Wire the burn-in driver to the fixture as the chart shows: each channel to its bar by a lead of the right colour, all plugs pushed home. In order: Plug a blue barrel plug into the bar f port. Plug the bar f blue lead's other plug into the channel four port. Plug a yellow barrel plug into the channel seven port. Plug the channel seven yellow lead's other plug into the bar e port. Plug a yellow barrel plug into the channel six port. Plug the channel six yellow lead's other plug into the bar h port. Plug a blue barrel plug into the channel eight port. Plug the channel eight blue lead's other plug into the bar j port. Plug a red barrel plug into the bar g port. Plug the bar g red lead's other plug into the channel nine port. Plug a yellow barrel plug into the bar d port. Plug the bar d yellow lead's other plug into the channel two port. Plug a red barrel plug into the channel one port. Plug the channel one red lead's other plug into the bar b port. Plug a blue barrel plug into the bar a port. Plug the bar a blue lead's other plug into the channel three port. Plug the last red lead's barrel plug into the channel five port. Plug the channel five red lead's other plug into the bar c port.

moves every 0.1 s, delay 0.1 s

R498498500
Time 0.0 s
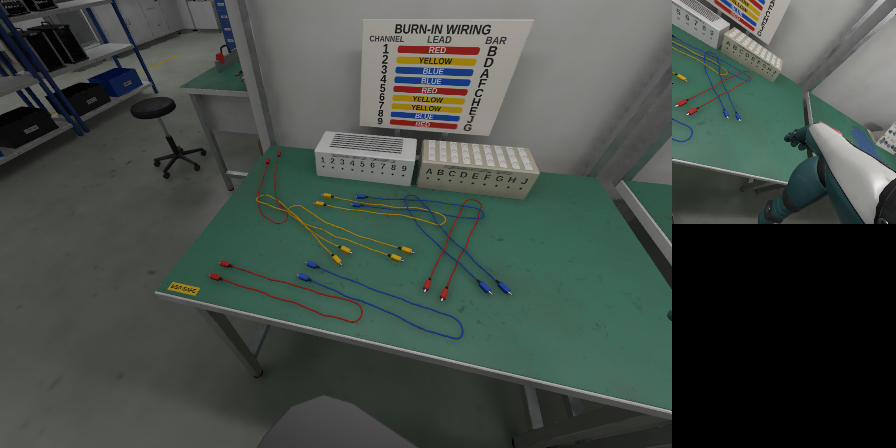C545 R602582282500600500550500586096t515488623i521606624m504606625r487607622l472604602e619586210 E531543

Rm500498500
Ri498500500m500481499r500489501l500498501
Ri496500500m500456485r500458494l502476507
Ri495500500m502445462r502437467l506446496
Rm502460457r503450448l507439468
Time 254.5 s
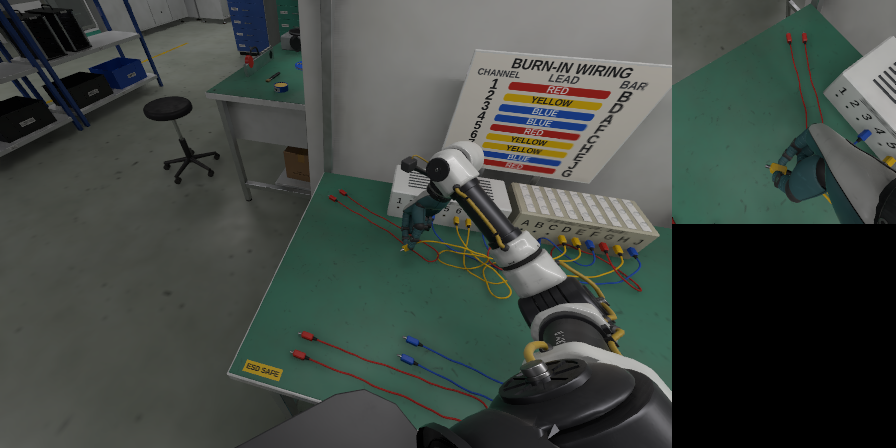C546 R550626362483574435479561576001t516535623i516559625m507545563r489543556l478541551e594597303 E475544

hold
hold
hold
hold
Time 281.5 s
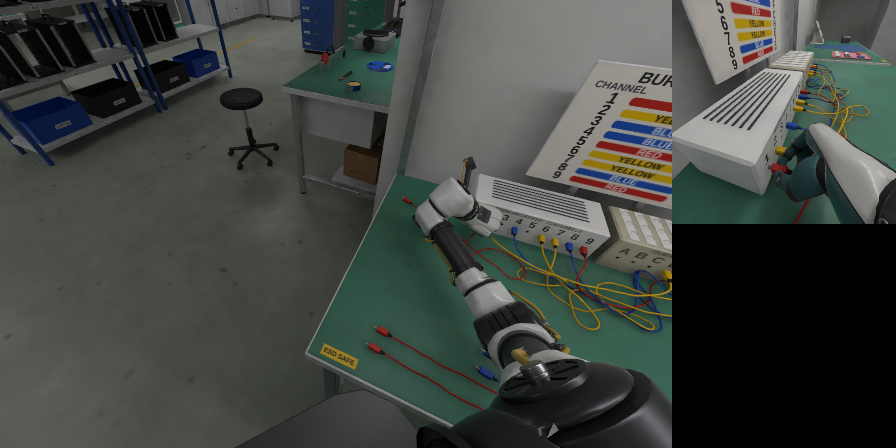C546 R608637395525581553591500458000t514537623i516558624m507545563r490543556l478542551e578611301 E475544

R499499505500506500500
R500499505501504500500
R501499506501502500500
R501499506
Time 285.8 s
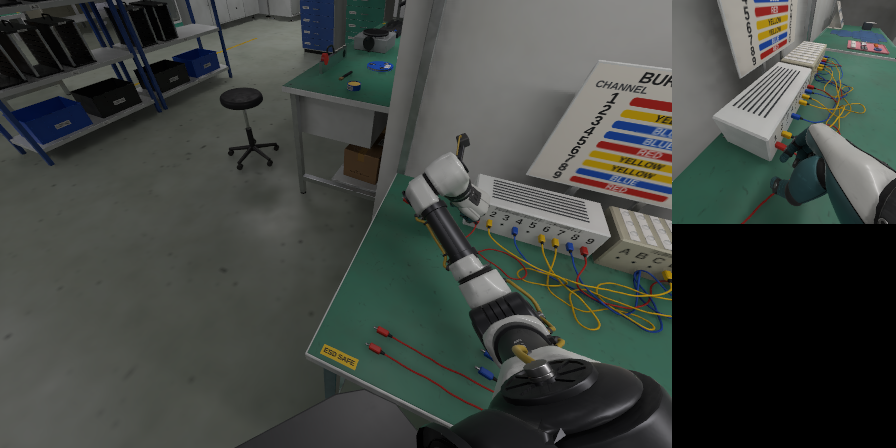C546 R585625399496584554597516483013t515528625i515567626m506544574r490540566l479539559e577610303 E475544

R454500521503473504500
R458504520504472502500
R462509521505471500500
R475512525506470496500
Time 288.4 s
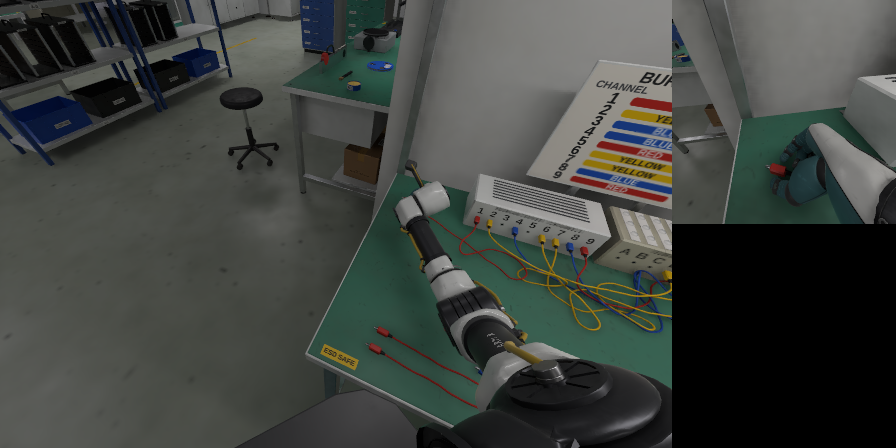C546 R566647426463581546578500563014t516527625i515567626m506544575r490540566l479539559e565612307 E475544

hold
R500499499t499501500i500498500
Rt499506499i500495499m500500499
Rt500511497i501490497m500500497r500500498l500501498
Rt500516496i502486496m500500497r500500497l501500497
Rt500508498i501493498m500500497r500500497l501501497
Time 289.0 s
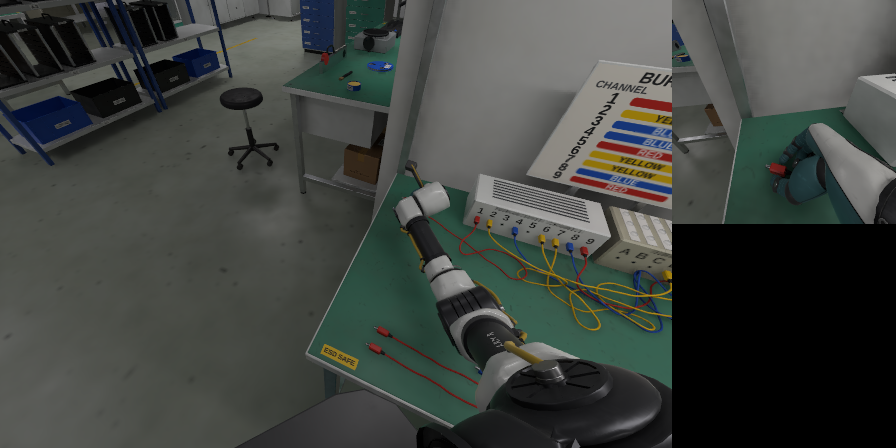C546 R567648426463581546578500562003t516534623i516560624m506544572r490540564l479539558e565612307 E475544

Rt500506498i501494498m500500497r500500497l501501497
Rt500501500i500498500m500500497r500500497
Rt499500500i500499500m500500497l500500498
Rt500502500i500498500m500500497r500501497l500500498
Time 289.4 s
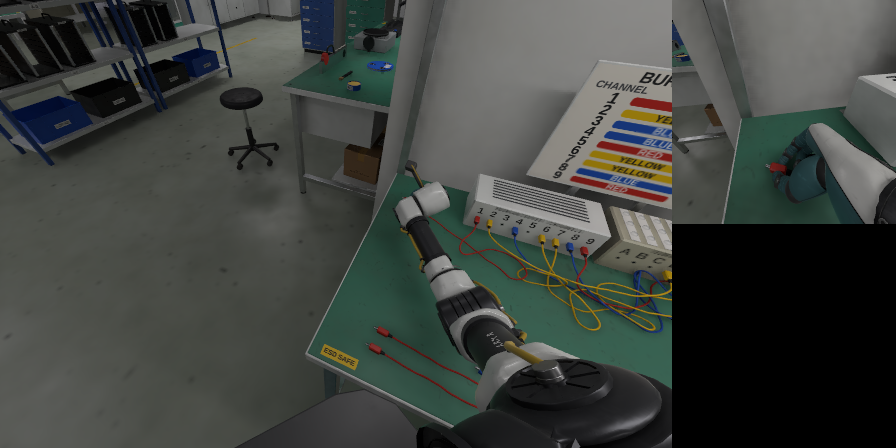C546 R566648426463581546578500562002t516535623i516560624m506544569r490540561l479540555e565612307 E475544

Rm500500497
Ri500497499l500501499
Rt500503499r500501499
Ri500496499
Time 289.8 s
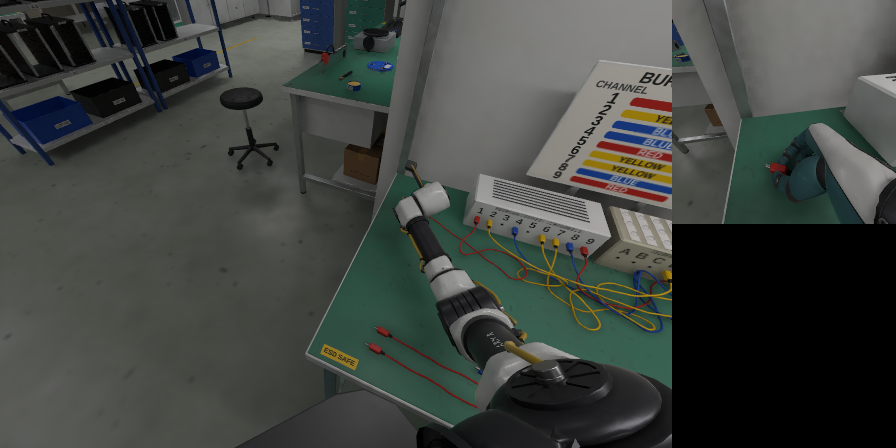C546 R566648426463581546578500562002t516535624i516560624m507544566r490541558l479541553e565612307 E475544

hold
R498495497t500507498i501493498
R496490494499501499500t500509498i501492498m500501498r499501499l500501499
R493482488498502499500
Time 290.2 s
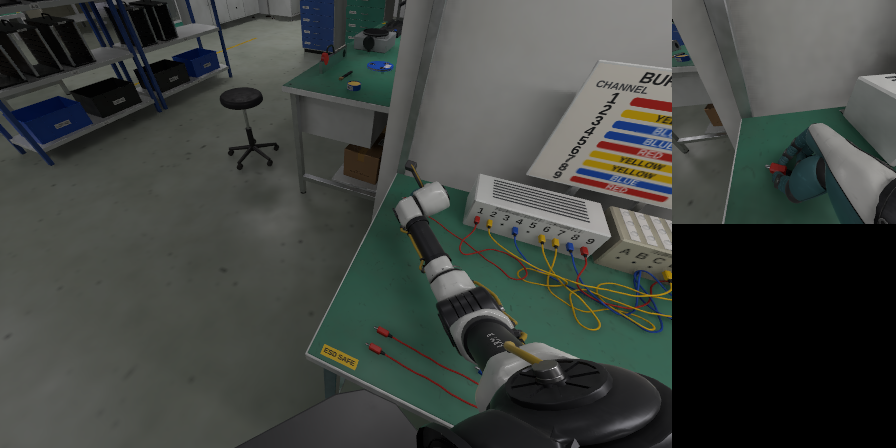C546 R566647425464581546578500562001t516535623i516559624m507544565r490542558l478541553e565612306 E475544

R490475481497503499500m500501498r500501498l500501498
R488467471495506500500t501509497i502490497
R487460463493509501500t501512496i502488496
R493456461492514503500t502514495i503485495
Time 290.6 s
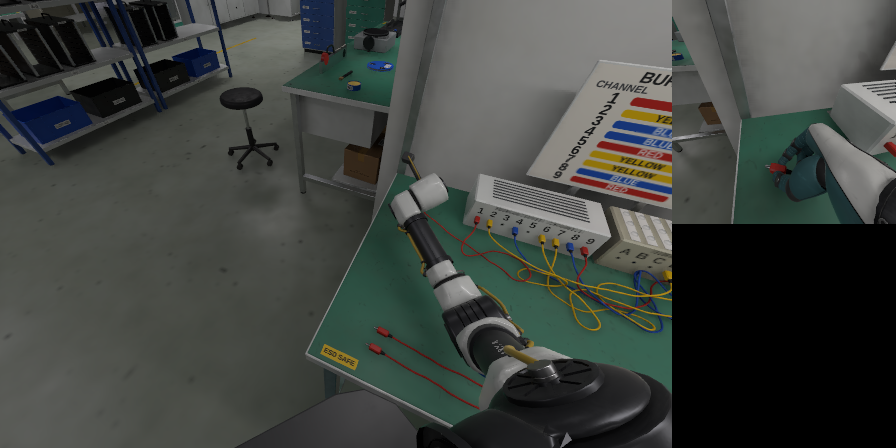C546 R562635416467584543583503556001t515536624i516559625m507545563r490543556l478542551e568614302 E475544

R505455464492518504500t502516494i503483493
R519456475494521504500t502519493i503481492
R531457488496521503500t503521492i503479491
R541460498498521502500t503522491i503478490
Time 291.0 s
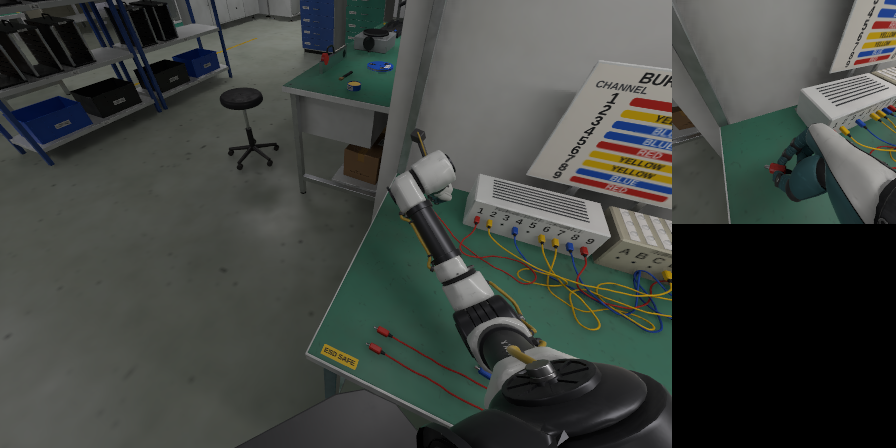C546 R568619406475586545594511532000t516536624i518558625m507545563r490543556l478542551e573610305 E475544

R548464505500519501500
R551474508501517500500t503519493i499481492
R551484509501515500500t503511496i499488495m500500499
R544493508500510499500t503509497i500492497
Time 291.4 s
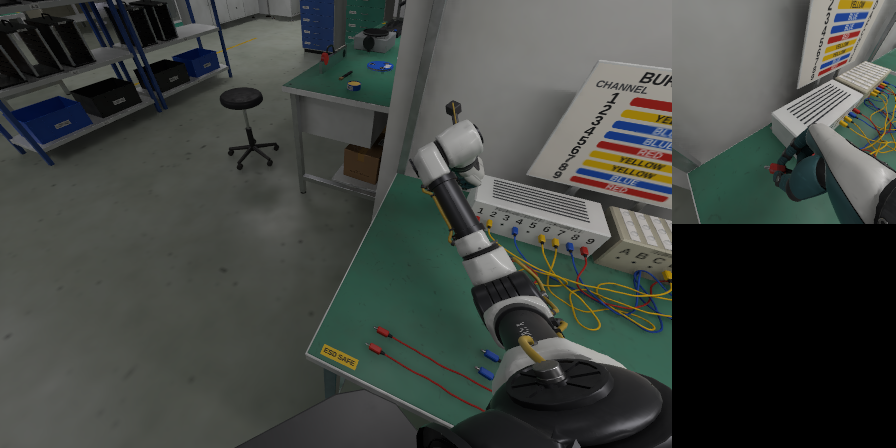C546 R588609409485585550599512509001t516536624i516558625m507545563r490543556l478542551e580601310 E475544

R533497507500504497500
R519498504500499496500t502511497i502490497
R508498501t501509497i501491497
hold
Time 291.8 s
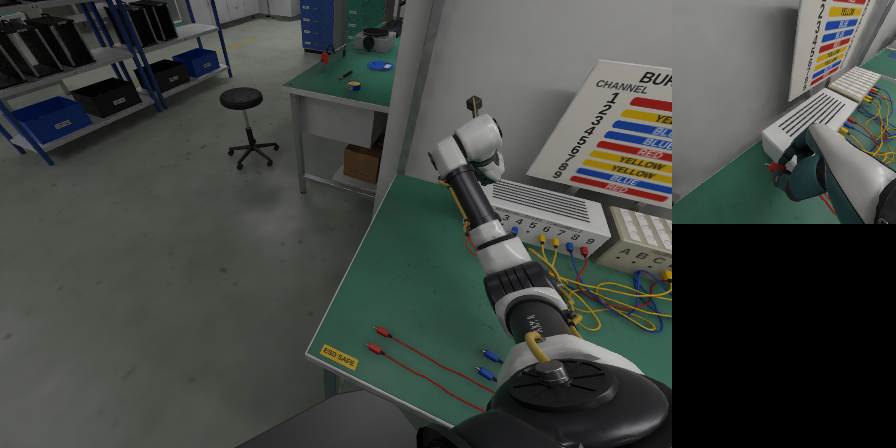C546 R598609412489586550599509506001t517536624i516559625m507545562r490543556l478542551e583598311 E475544

hold
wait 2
B498499500
B495497501
B490494503
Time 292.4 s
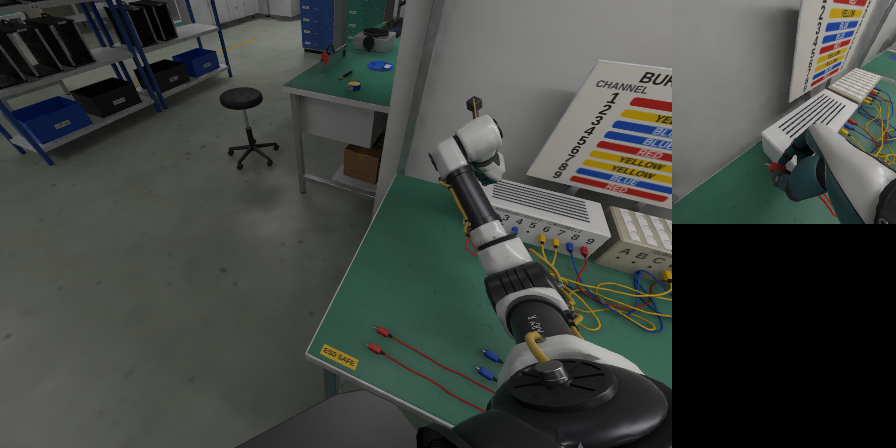C546 R598609411489586550599509506001t517536624i516559625m507545562r490543556l478542551e584598311 E475544

B485492504
B480489505
B476487506
B472484507
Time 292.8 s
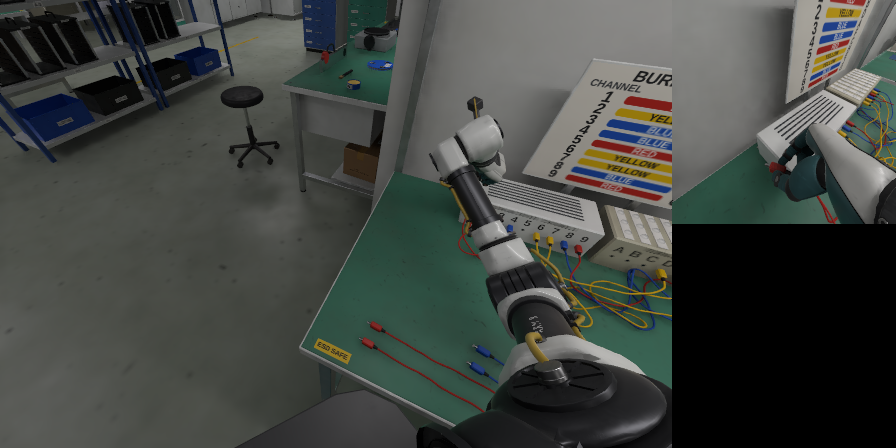C546 R598609411489586550599509507001t517536624i516559625m507545562r490543556l478542551e585598310 E475544

B468482508
B464480509
B462479510
Rt500509498i502490497 B459478511
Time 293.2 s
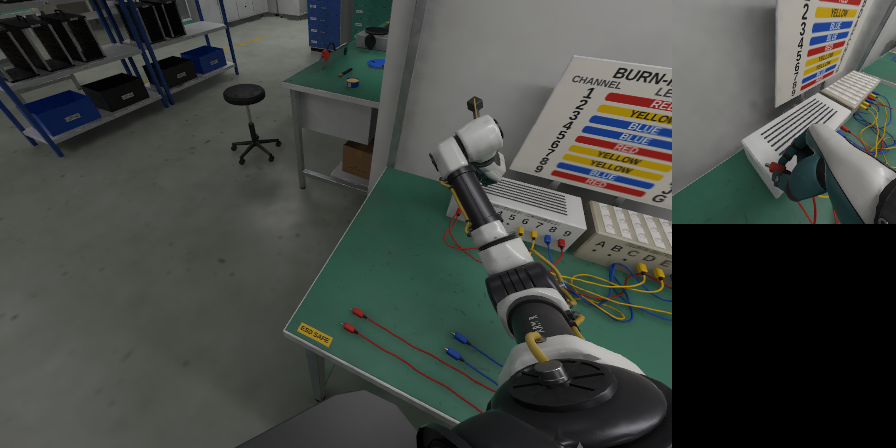C546 R598609411489586550599509506001t517536624i516559625m507545562r490543556l478542551e585598310 E475544

B457476511
B455475511
B454474512
B452473513
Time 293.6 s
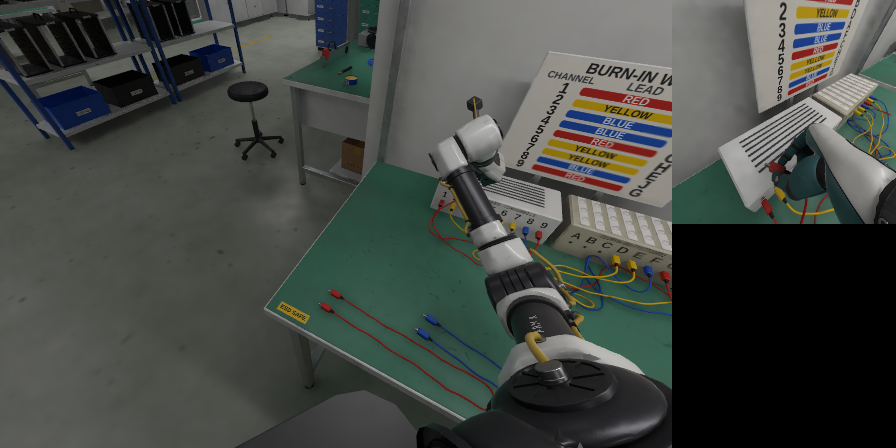C546 R598609412489586550599509506002t517535624i516559625m507545562r490543556l478542551e585598310 E475544

B452473512
B453474512
B454474512
B454474512
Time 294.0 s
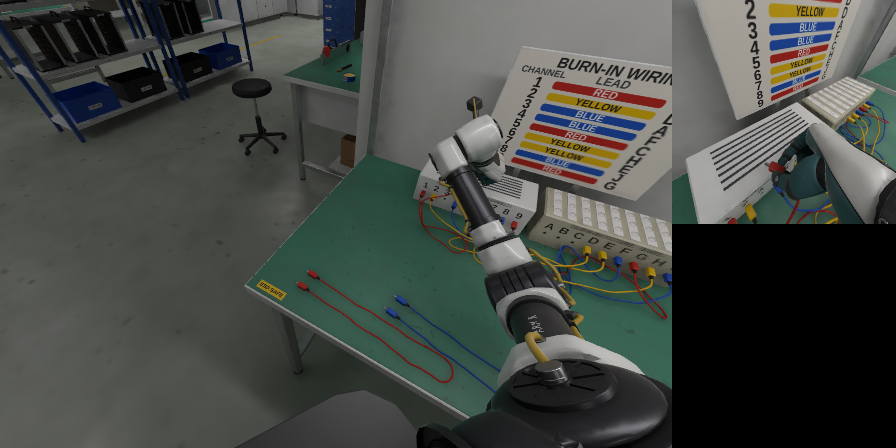C546 R598609412489586550599509506002t517535624i516559625m507545562r490543556l478542551e585598310 E475544

R500498499 B456476511
B457477511
B461478510
B464480509
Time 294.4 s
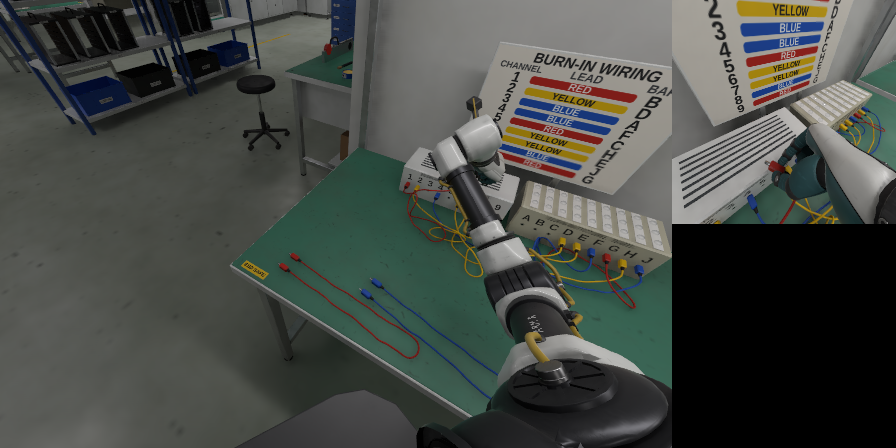C546 R597609412489586550599509506002t517535624i516559625m507545562r490543556l478542551e584598311 E475544

B467481509
B471484508
B475486506
B478488505
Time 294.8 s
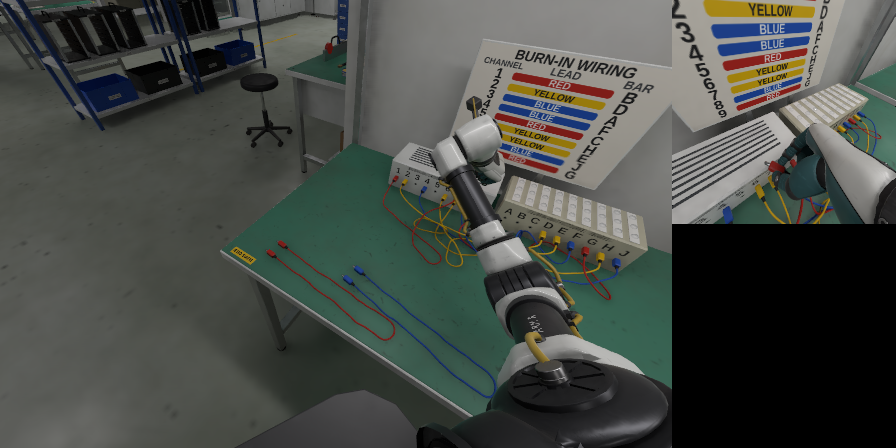C546 R597609412489586550599509506002t517536624i516559625m507545562r490543556l478542551e583598311 E475544

B483491504
B488493503
B493496502
hold
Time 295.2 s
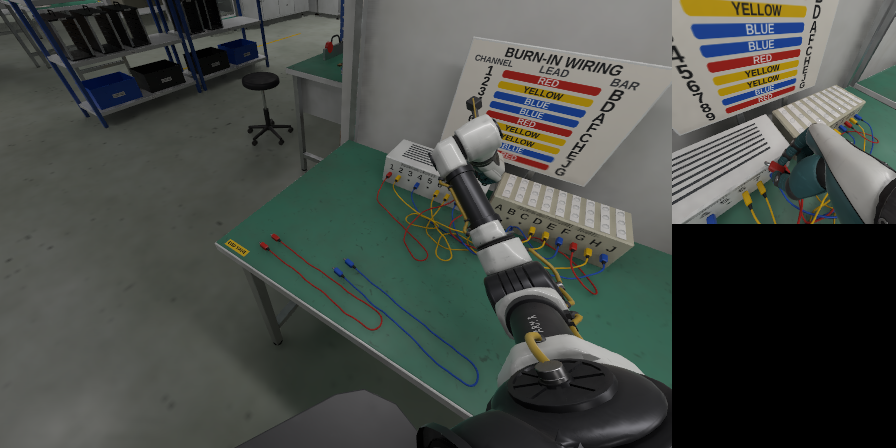C546 R597609412489586550599509507002t517536624i516559625m507545562r490543556l478542551e582598312 E475544

hold
R499499499500501500500
R503501493500505500500
R509504486501510500500
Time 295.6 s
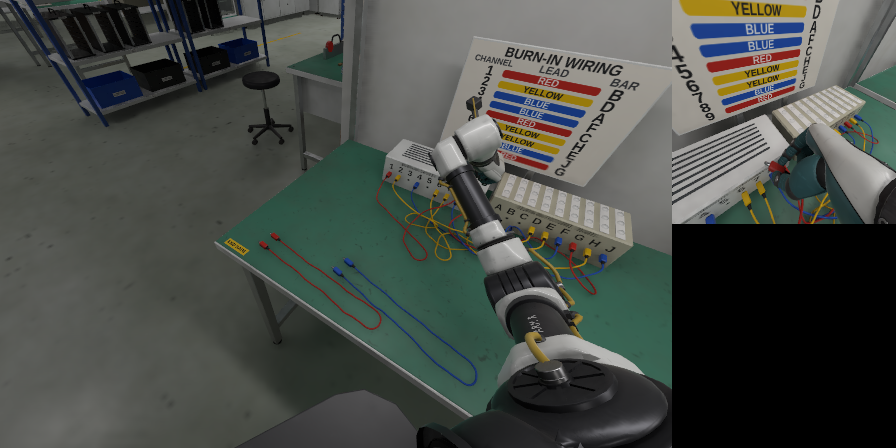C546 R598609411490586550599509506002t517536624i516559625m507545562r490543556l478542551e583598311 E475544

R515507478501515499500
R520511473500518497500
R523514469499521495500
R525518467498523494500t499509496
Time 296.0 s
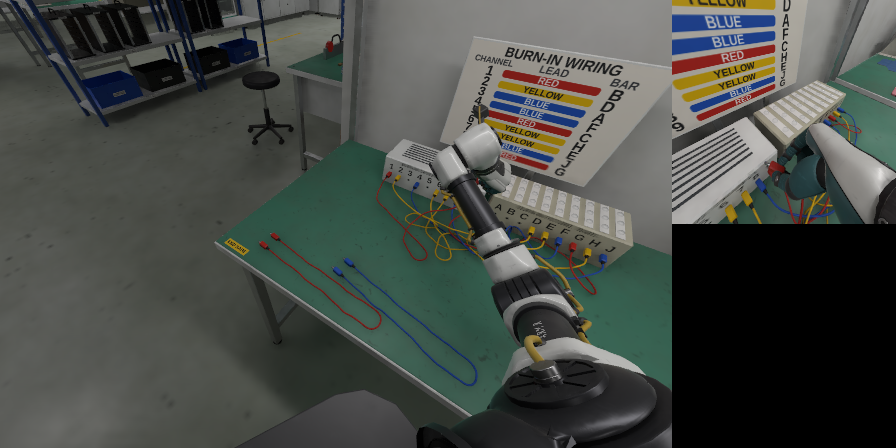C546 R605613403502586551599506485002t517536624i516559625m507545562r490543556l478542551e587600306 E475544

R527520466499524493500t500512495i502488495m500500501
R528523468500524492500t500514494i502485494
R528528474502521493500t501517494i502483493
R527533482504518494500t501510497i501491497
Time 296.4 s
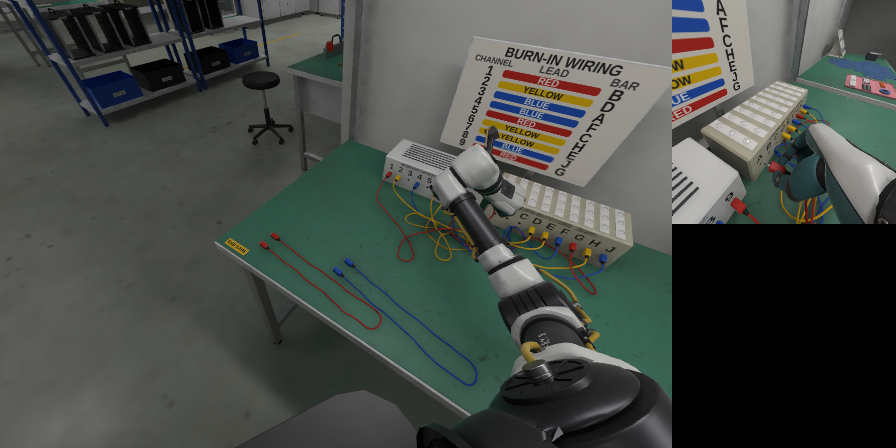C546 R617622391526585546589497454001t516536624i516558625m507545563r490543556l478542551e588603302 E475544

R523532494505511497500t501509497
R518529504504505500500
R511521508503500502500t501512496i502489496
R506513506t502515495i502486495
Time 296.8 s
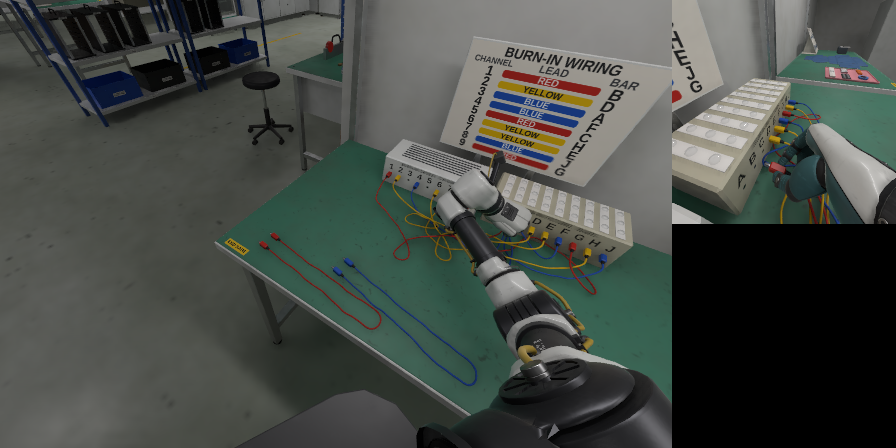C546 R626636390534581547582499443001t515535624i516558625m507545563r490543556l478542551e585605302 E475544

R502505502501499501500t502517494i503484493
R500500500501499500500t501510497i501491497m500500499
Rt501509497
hold
